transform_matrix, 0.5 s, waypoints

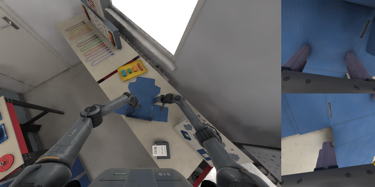R 492 -168 55, 20 31 -93, 12 93 34, 0. L 444 59 16, 6 -1 -100, 18 98 0, 86. Base. Head 0 69. Camera 216 0 967, 36 0 -93, 0 -100 0
right matrix: -0.971 0.124 0.204 0.492 0.184 0.933 0.309 -0.168 -0.152 0.338 -0.929 0.055; gripper: 0.000
left matrix: -0.981 0.183 0.064 0.444 0.183 0.983 -0.011 0.059 -0.065 0.000 -0.998 0.016; gripper: 0.086
base: 0.000 0.000 0.000
head: 0.000 1.200

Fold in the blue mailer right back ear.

right matrix: -0.978 0.160 0.137 0.503 0.190 0.952 0.239 -0.109 -0.092 0.260 -0.961 0.039
left matrix: -0.980 0.188 0.065 0.438 0.187 0.982 -0.016 0.059 -0.066 -0.003 -0.998 0.004
base: 0.000 0.000 -0.001
